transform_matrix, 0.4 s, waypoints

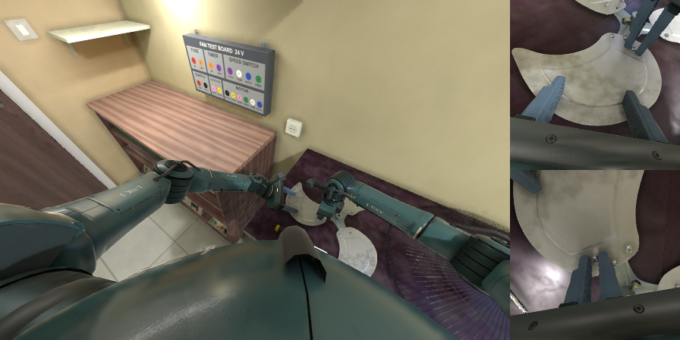R 464 -177 769, 0 0 -100, 94 -34 0, 11. L 503 -67 767, 12 -82 -55, -99 -14 0, 72. Base. Head 11 49. Camera 102 16 1394, 65 13 -75, 20 -98 0
right matrix: 0.344 0.939 0.000 0.464 0.939 -0.344 -0.003 -0.177 -0.003 0.001 -1.000 0.769; gripper: 0.011
left matrix: 0.082 -0.990 0.119 0.503 -0.547 -0.144 -0.824 -0.067 0.833 0.003 -0.554 0.767; gripper: 0.072
base: 0.000 0.000 0.000
head: 0.200 0.850

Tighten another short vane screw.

right matrix: -0.569 0.823 0.002 0.466 0.823 0.569 0.001 -0.176 0.000 0.002 -1.000 0.767
left matrix: 0.087 -0.990 0.111 0.499 -0.580 -0.141 -0.802 -0.064 0.810 0.005 -0.587 0.748; gripper: 0.073
head: 0.201 0.847
